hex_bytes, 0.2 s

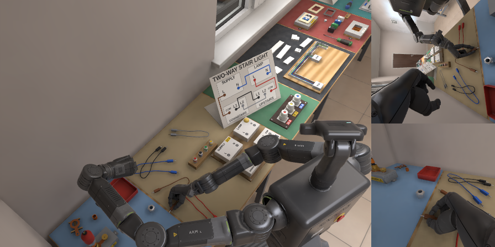R -99 1366 622, -35 83 -44, -79 0 62, 0, tips 17 36 124, 18 58 126, 6 45 63, -10 42 57, -22 42 51. L -270 1097 670, -10 74 67, -99 0 -14, 15, tips 15 -26 124, 15 -68 125, 7 -44 74, -10 -40 66, -21 -39 60. Base. Camera 1379, -2 78 63, 100 3 0

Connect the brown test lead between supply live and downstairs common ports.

86980775C800800800FF28007A78267F385A8278008008007F48087F6800800800800800800800800800D66800800800800800800800800800800800800800800800800800800
